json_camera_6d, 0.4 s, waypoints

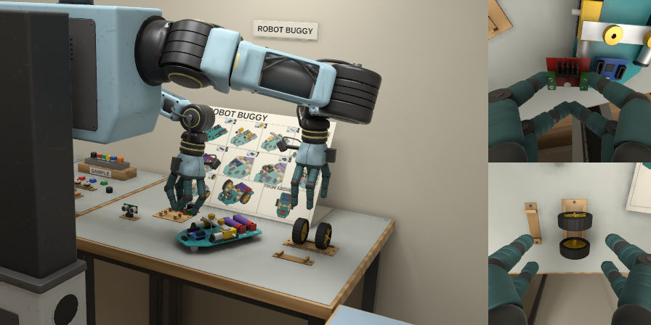R 155 81 1307, -5 97 25, 45 -20 87, 80, tips 19 -48 131, 19 48 131, -19 48 131, -19 -48 131. L -151 109 1344, -19 97 15, 65 23 -73, 38, tips 19 25 130, 19 -29 131, -19 -4 124, -19 5 125. Base. Camera 534, 4 -97 -25
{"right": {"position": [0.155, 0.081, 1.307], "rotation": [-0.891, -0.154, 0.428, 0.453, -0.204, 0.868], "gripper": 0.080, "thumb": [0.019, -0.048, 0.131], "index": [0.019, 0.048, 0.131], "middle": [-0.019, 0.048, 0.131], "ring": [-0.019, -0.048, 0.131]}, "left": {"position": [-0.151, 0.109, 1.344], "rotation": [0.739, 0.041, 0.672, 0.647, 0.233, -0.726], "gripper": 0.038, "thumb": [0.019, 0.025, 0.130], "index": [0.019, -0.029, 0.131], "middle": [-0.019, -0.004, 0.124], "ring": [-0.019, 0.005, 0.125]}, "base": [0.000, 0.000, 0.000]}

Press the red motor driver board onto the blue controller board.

{"right": {"position": [0.154, 0.080, 1.307], "rotation": [-0.890, -0.154, 0.428, 0.453, -0.204, 0.868], "gripper": 0.080, "thumb": [0.019, -0.049, 0.131], "index": [0.019, 0.048, 0.131], "middle": [-0.019, 0.048, 0.131], "ring": [-0.019, -0.047, 0.131]}, "left": {"position": [-0.123, 0.133, 1.296], "rotation": [0.776, 0.049, 0.628, 0.603, 0.234, -0.763], "gripper": 0.023, "thumb": [0.019, -0.012, 0.111], "index": [0.019, 0.026, 0.095], "middle": [-0.019, 0.024, 0.102], "ring": [-0.019, -0.024, 0.102]}, "base": [0.000, 0.000, 0.000]}
